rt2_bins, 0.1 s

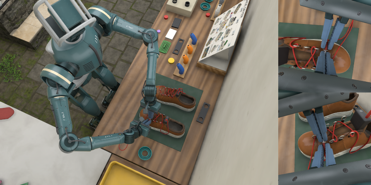R 517 -133 76, 20 75 -63, 97 -8 22, 7. L 518 -99 85, 19 -31 -93, -97 8 -22, 2. Base. Camera 676 -530 1392, -20 38 -90, 90 43 -2

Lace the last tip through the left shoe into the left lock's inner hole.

0 128 128 128 127 128 128 209 127 130 129 129 127 128 255 128 128 128
